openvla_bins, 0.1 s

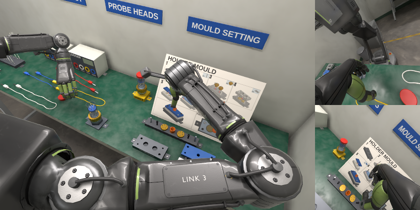R 68 -22 720, -2 68 73, 26 -71 66, 28, tips 16 17 106, 16 76 108, 6 44 74, -10 41 66, -21 39 59. L -421 -64 907, -2 68 73, -19 -72 66, 58, tips 15 -10 124, 21 -84 125, 4 -83 125, -13 -84 121, -28 -85 110. Camera 738, 2 -68 -73

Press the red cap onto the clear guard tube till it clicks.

128 128 128 128 128 128 74 128 128 128 128 128 128 128 128 128 128 128 128 128 128 128 120 127 135 128 114 113 155 128 128 128 128 128 128 128 128 128 128 128 128 128 128 128
